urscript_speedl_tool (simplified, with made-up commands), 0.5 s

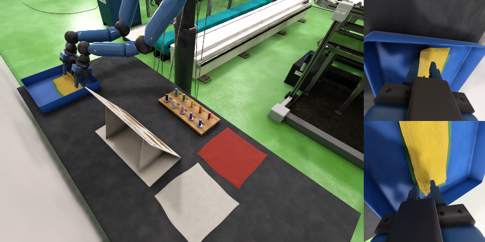R -706 747 1054, -33 89 -31, -64 -46 -61, 30. L -588 747 929, -33 89 -31, -65 -45 -61, 30. Base. Camera 786, 2 75 66, 100 -3 0

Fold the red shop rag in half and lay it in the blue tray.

right: speedl(in_tool([0.000, -0.001, -0.046, 0.00, 0.00, 0.00]), a=5)
right: rq_move(172)
left: speedl(in_tool([0.000, -0.001, -0.047, 0.00, 0.00, 0.00]), a=5)
left: rq_move(173)
set_base([0.000, 0.000, 0.000])
